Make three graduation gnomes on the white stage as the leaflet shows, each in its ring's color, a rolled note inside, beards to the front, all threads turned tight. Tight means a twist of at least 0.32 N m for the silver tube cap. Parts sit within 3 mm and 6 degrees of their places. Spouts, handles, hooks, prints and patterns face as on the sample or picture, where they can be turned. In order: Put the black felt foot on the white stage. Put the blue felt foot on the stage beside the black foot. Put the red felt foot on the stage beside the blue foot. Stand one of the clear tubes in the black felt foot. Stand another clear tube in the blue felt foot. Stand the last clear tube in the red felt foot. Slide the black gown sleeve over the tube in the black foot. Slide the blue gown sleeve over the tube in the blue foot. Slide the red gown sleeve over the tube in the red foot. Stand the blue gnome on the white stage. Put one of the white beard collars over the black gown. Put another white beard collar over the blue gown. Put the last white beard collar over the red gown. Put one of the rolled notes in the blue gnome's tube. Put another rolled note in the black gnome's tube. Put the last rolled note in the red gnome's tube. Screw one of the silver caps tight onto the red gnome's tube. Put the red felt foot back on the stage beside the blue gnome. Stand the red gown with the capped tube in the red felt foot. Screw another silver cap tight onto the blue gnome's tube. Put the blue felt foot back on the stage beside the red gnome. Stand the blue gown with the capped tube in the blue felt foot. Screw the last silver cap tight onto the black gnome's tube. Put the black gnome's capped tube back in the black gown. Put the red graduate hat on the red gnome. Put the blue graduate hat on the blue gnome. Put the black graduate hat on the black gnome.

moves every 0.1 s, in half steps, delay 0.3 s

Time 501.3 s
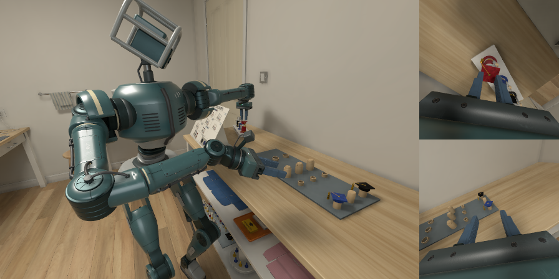C520 R551578376594534505505500400048e437562334 L563594594501600500424501565026e551534521

B523495501
B523495501
B513497501
hold
hold
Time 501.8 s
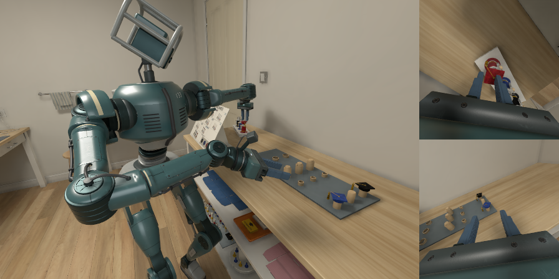C520 R554578371594534505505500400048e439562329 L565594590501600499424501565026e554534516

hold
hold
hold
hold
